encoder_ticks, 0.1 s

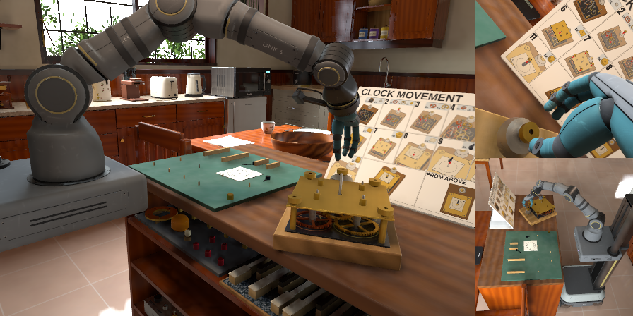R joints 24 49 -29 70 62 53 -79, 539 -315 134, -1 0 -100, 100 9 -1, 34, tips 13 16 104, 20 62 105, 5 63 106. Torso joints 595. Base. Camera -142 -713 323, 65 71 -26, 74 -67 1
2326,2603,1722,2840,2758,2656,1151,34,13,16,104,20,62,105,5,63,106,595,0,0,2048

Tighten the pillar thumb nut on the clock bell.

2334,2611,1728,2832,2761,2660,1139,34,12,16,104,21,63,105,5,62,106,595,0,0,2048
